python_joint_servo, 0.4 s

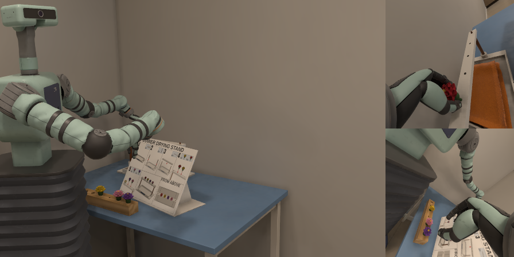R joints 57 30 -57 90 137 -86 -40, 350 26 306, -18 20 -96, -52 81 26, 15, tips 13 20 104, 13 59 105, 6 36 62. L joints 9 57 43 41 85 -83 -29, 312 752 225, 3 -4 -100, -98 -17 -2, 21, tips 13 -19 104, 20 -52 105, 5 -53 104. Torso joints 433. Base. Camera 551 -1570 746, 3 98 -21, 100 -3 -2
right.servo_j([1.002, 0.532, -0.996, 1.571, 2.383, -1.495, -0.695])
right.gripper.move(0.015)
right.move_thumb(0.013, 0.020, 0.104)
right.move_index(0.013, 0.059, 0.105)
right.move_middle(0.006, 0.036, 0.062)
left.servo_j([0.165, 0.990, 0.758, 0.724, 1.482, -1.442, -0.508])
left.gripper.move(0.021)
left.move_thumb(0.013, -0.019, 0.104)
left.move_index(0.020, -0.052, 0.105)
left.move_middle(0.005, -0.053, 0.104)
torso.move(0.433)
base.move(0.000, 0.000, 0.000)

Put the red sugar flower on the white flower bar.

right.move_thumb(0.013, 0.020, 0.105)
right.move_middle(0.006, 0.037, 0.062)
left.servo_j([0.175, 0.984, 0.754, 0.693, 1.472, -1.418, -0.541])
left.gripper.move(0.005)
left.move_thumb(0.013, -0.023, 0.104)
left.move_index(0.019, -0.050, 0.104)
left.move_middle(0.006, -0.052, 0.104)
